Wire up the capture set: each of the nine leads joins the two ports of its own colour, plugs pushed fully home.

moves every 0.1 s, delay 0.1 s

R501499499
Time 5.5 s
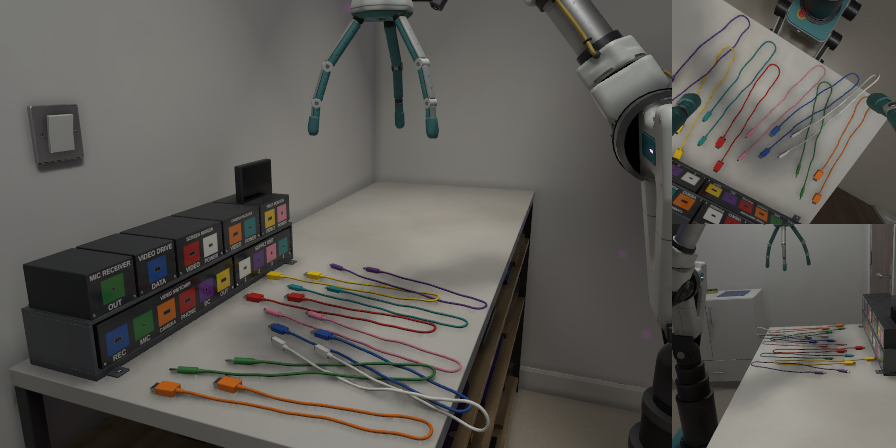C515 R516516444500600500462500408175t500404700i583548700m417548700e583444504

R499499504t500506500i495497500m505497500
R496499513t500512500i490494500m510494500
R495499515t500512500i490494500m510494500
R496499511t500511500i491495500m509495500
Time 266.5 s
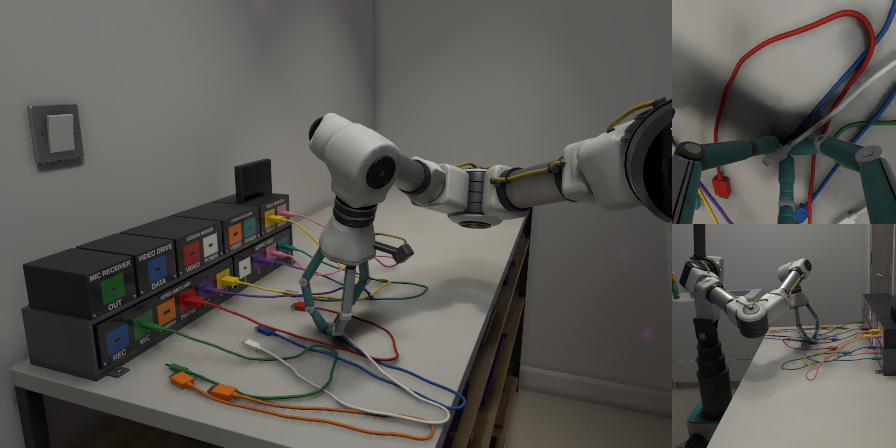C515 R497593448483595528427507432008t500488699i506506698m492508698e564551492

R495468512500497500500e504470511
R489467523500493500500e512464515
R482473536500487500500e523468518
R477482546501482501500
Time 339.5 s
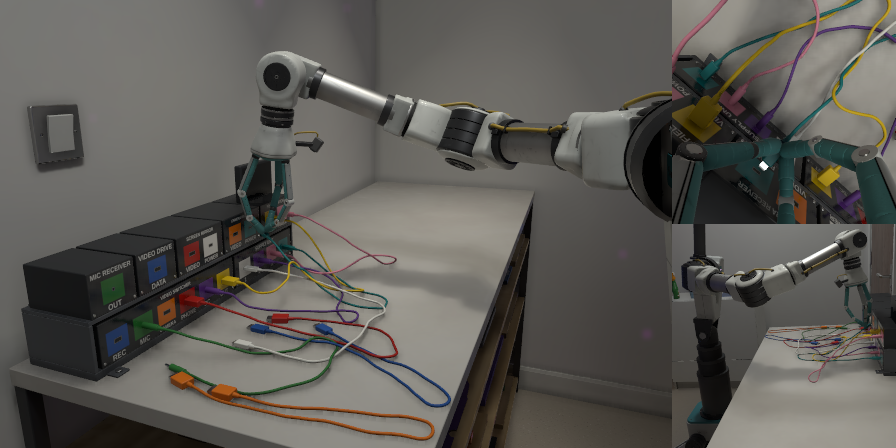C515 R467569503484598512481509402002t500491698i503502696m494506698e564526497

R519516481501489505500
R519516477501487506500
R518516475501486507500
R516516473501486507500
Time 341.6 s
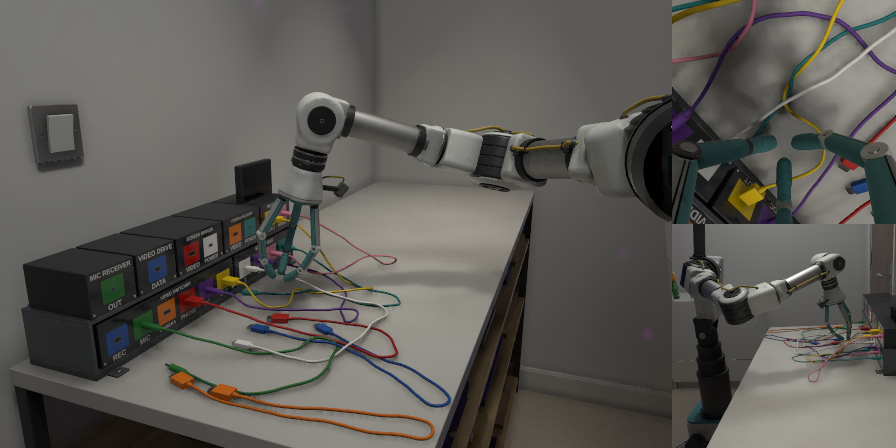C515 R473585486477597504494503400017t500485699i513508699m487507699e573536499

R493520512497509495500
R497521511
R500519508
R501516504500501500500
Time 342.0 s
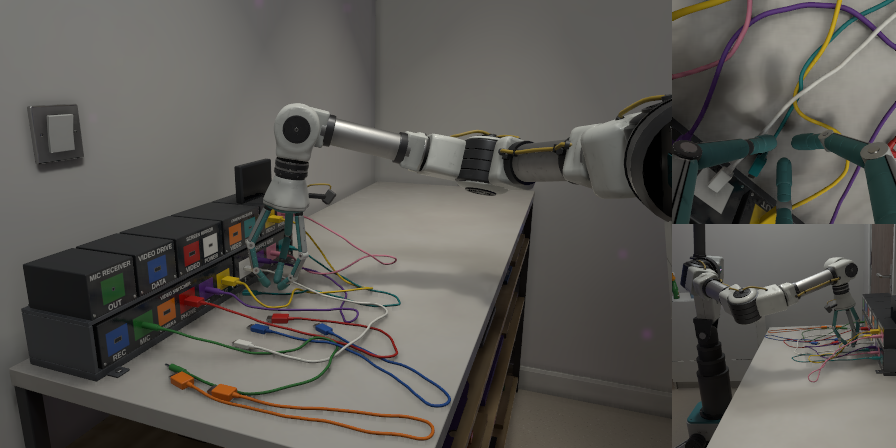C515 R470592490483599503484500401017t500485699i513508699m487507699e570538498

R501512501t500503500i497498500m503498500
R501510500t500504500i496498500m504497500
R500507499t500504500i496498500
Rt500504501i498498501m504498500
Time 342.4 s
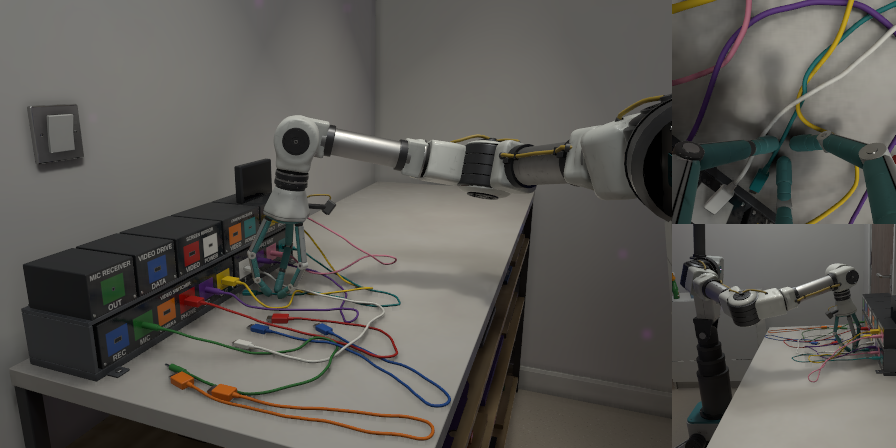C515 R471596491483598503483500401009t500489699i509506698m490505699e571540498

Rt500504501i499498502m504498500
Ri499498502m504498500
R500506498t500505500i498498501m504498500
Rt500505500i497497501m505497500
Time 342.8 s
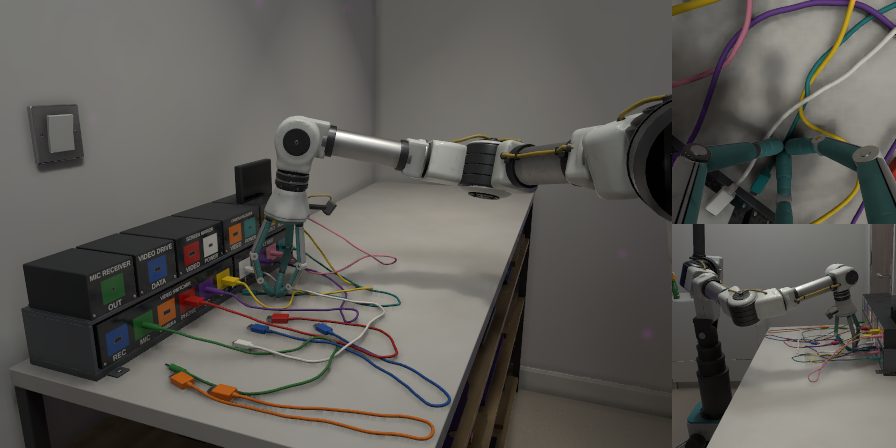C515 R471596491483598503483500401002t500492700i505504699m494504700e571540498

R500506498t500506500m505497500
Ri496497500m506496499
Rt500507500i495496500m507496499
Rt500508499
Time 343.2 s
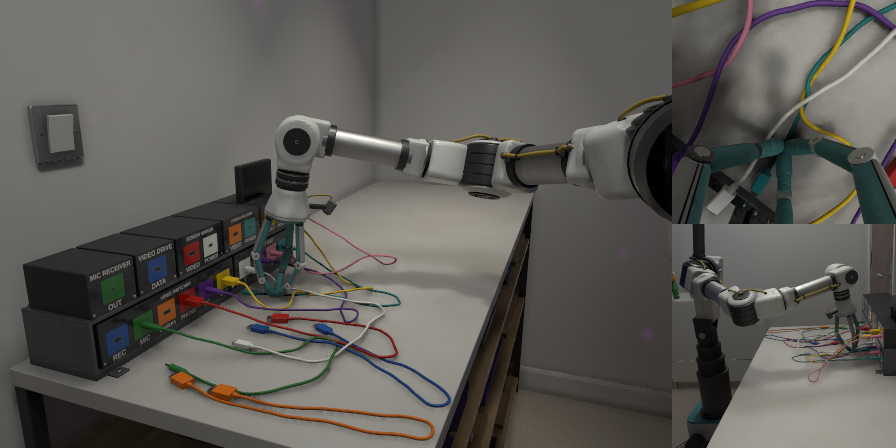C515 R471595491482598503483500401000t500494701i504504700m495503701e571539498

Rt500505498i497497498m506496497
R503505495t500511496i490493495m513492494
R508502492t500515494i484489493m519489491
R513500488t500518494i482488492m522487490
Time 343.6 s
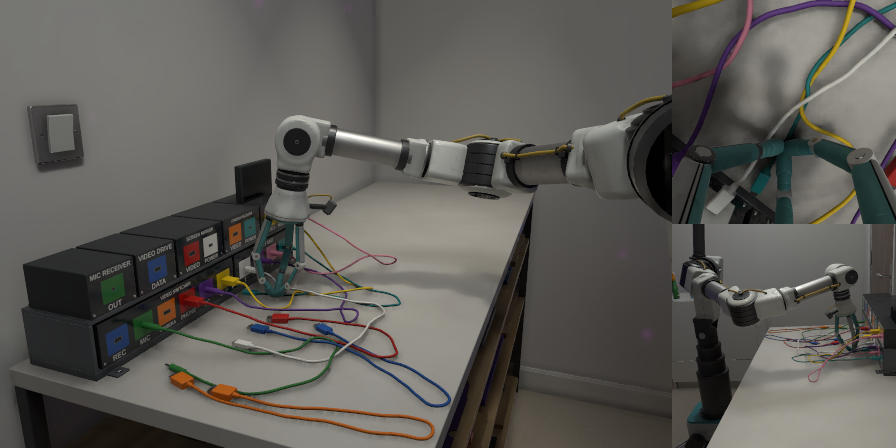C515 R471595491482598503483500401000t500494700i503503700m495503701e571540498

R517500486
R518500485t500517493i482488491
R517500484
R516500484
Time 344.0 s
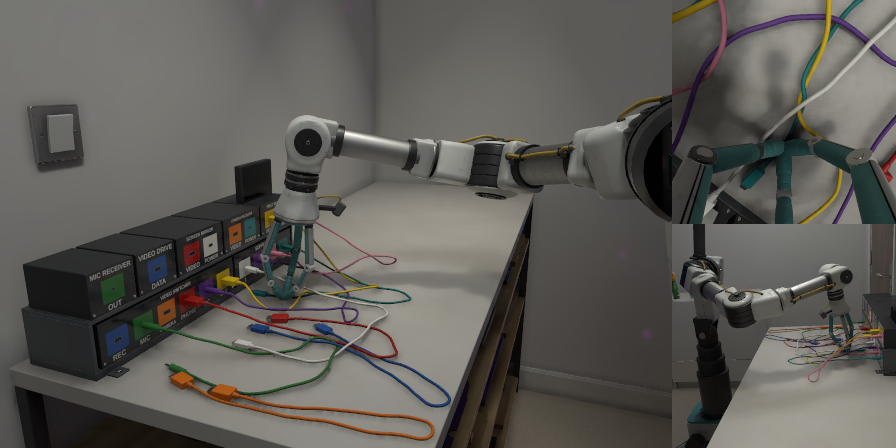C515 R476595486482598503483500401000t500495700i503503700m496502701e576540499

R515500484
R511500488
R507500492
hold
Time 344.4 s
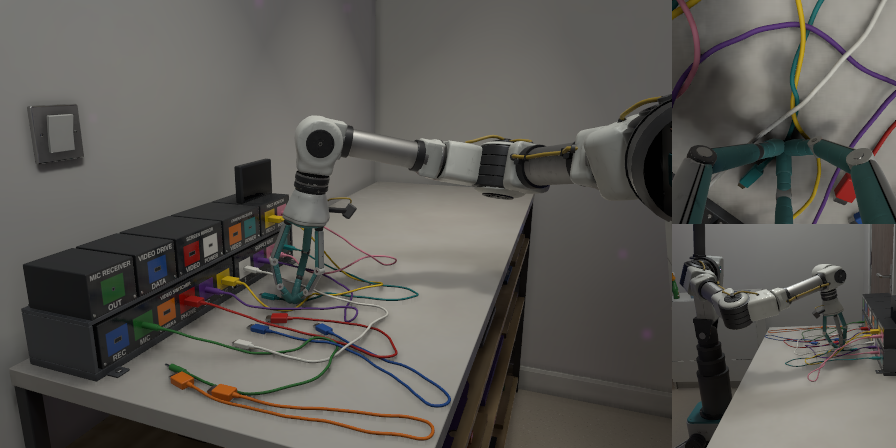C515 R480595483482598503483500401000t500495700i503503700m496502701e578540500

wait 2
R501499498
R501498498t500514494i485490492m518489491
R501496498t500505497i495496496m507496495
R500493499501500500500t500502499i499498499m502499498
R498489500502499503500t500495500i506502500m496503499
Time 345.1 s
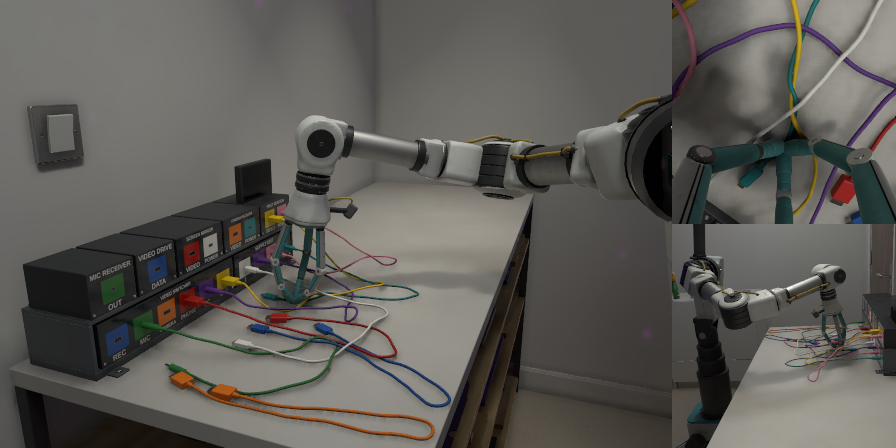C515 R480595483483598503483500401000t500495700i503503700m495502701e578540500

R494486501504499506500t500489500i510504500m491505499
R490485503505499508500t500489500i510505500m491505499
R488486504506499508500
R490491503504499506500m497502500
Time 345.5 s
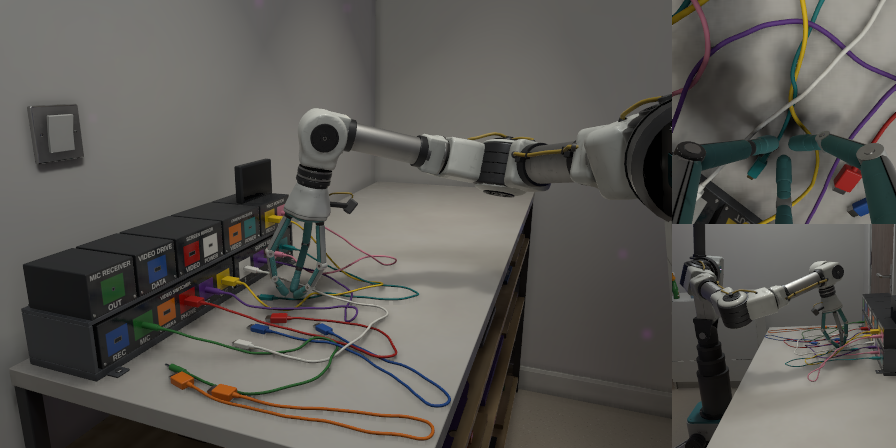C515 R478591484477597507484503401019t500484700i514508700m487508700e579539501

R495495501
hold
hold
hold
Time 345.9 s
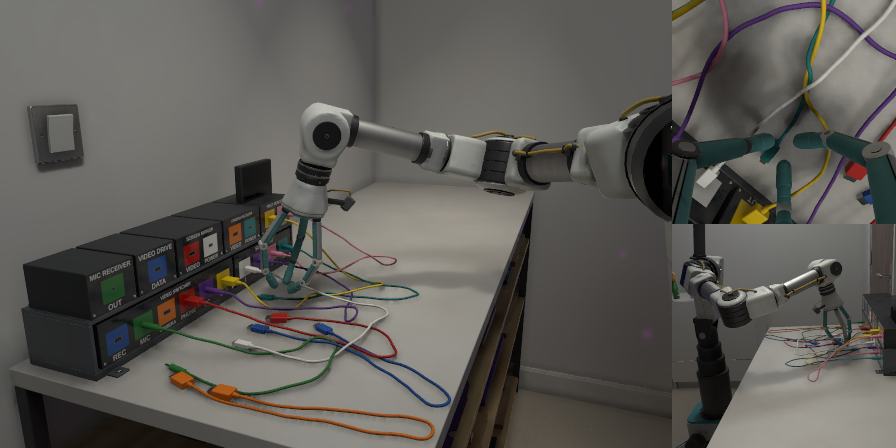C515 R475589485473596509485505401022t500483700i515509700m485509700e579538501

R492500500501495499500t500498500i502501500m498501500
R485502502501489497500
R480505503501485496500
R481507503501486496500
R487510502501490497500
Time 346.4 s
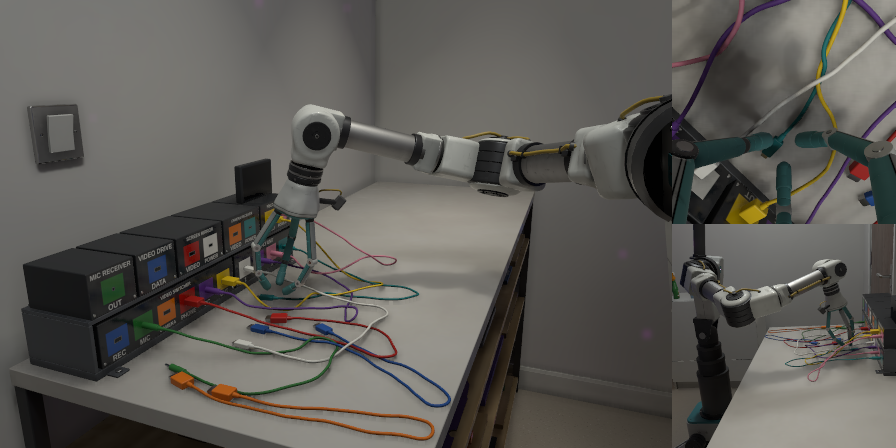C515 R471590485475596507495506400026t500481700i517510700m483510700e575539499

R494512501
R499515500
R501514499t500504500i497498500m503498500
R501510499t500506500i496497500m505497500
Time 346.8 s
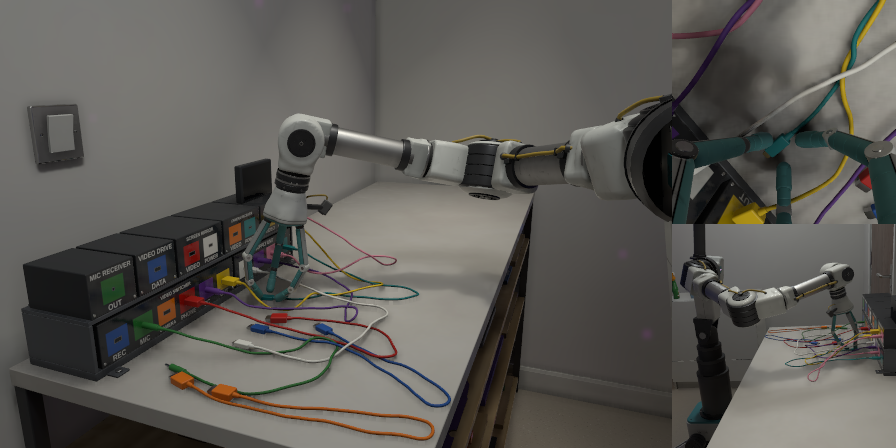C515 R468595486477597505504506400025t500481700i515509699m483510700e572540498

R500509499t500506499i498499501
R499508500t500507500i499500502m505497500
R500508500t500502499i504502502m501499499
Rt500506498i499499500m506496497
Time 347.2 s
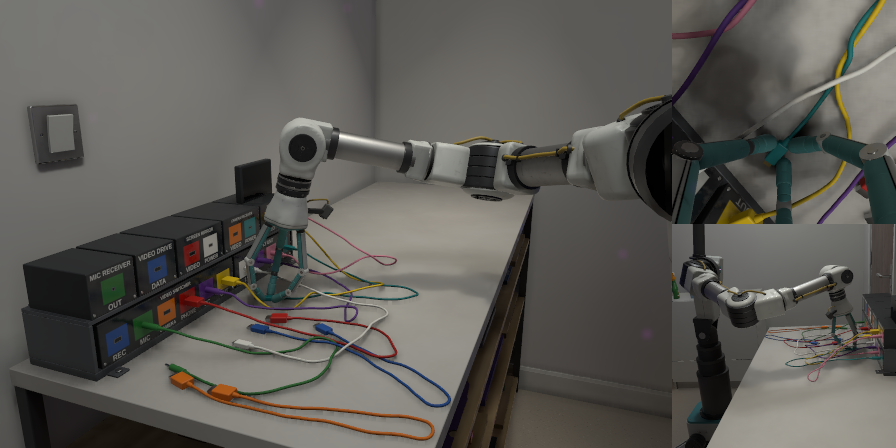C515 R468596486476597506503507400014t500486700i509506697m487508700e572541498

Rt500510496i494496498m511493495
Rt500513496i491494498m514491495
R500507498499500500500
Ri493493498m509492496
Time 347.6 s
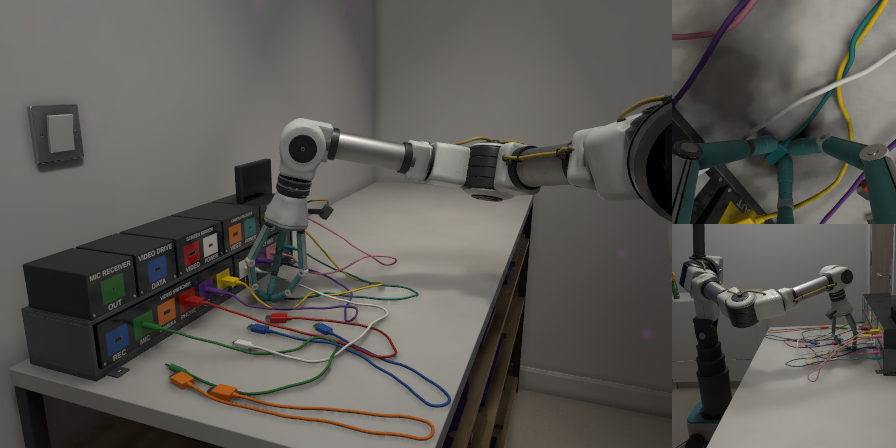C515 R468596486476597506503507400009t500487699i507506696m493507698e572541498

hold
R500507498
Rm507491497
R500507497501500499500t500509498i497495499m503493498
R500508497504500498500t500507498i499496500m501494499
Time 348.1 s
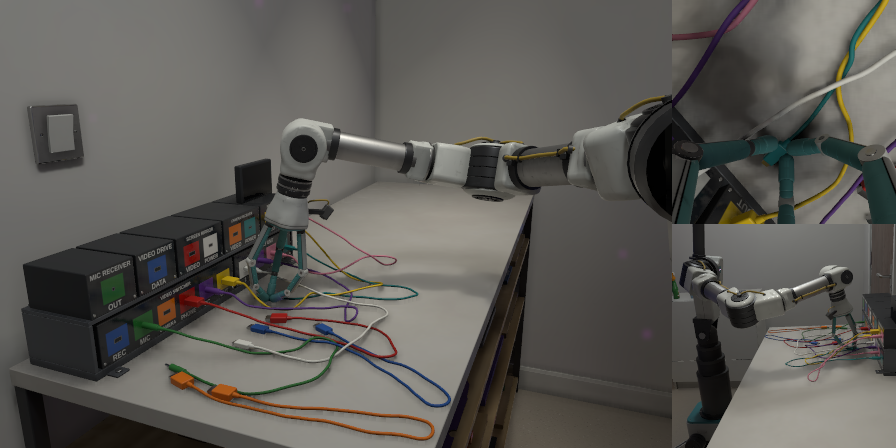C515 R468596486476597506503507400008t500487699i506506696m493507698e572541498

R500508496506500498500t500506499i501497501m499495499
Rt500505499i503498501
R500507498t500505499i503500501m501498499
Rt500504499i503501502m501499500
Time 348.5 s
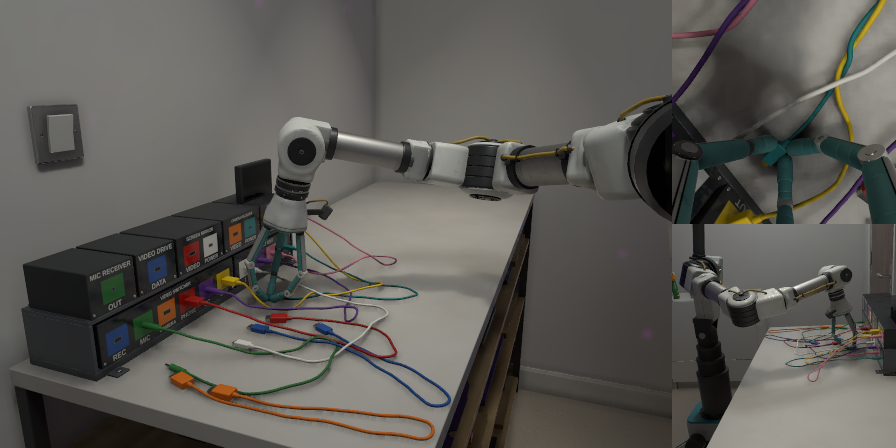C515 R468596486477597511504513401009t500486699i506505696m491506698e570540497

Ri504501502m500499500
hold
Rt500505499i502500502m502497500
Rt500509498i497497500m507495498
Rt500512496i494495498m510493496
Ri493495498
hold
Rm509493496
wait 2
